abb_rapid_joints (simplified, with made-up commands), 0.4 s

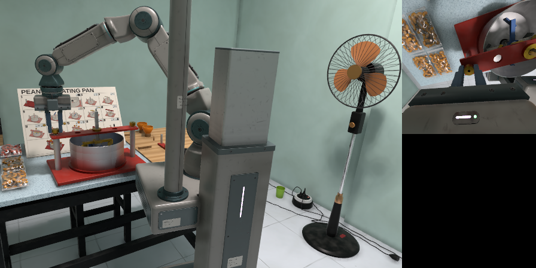R joints -44 33 25 91 -15 60 70, 315 479 173, -1 0 -100, 6 -100 0, 22. Torso joints 401. Base. Camera -785 360 489, 89 -36 -29, -35 -93 7
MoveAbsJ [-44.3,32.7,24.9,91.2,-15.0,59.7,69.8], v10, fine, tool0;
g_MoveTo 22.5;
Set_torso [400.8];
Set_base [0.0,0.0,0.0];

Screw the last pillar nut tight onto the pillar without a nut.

MoveAbsJ [-51.1,31.2,15.0,91.5,-8.6,58.4,113.5], v100, fine, tool0;
g_MoveTo 0.5;
Set_base [0.0,0.1,0.0];
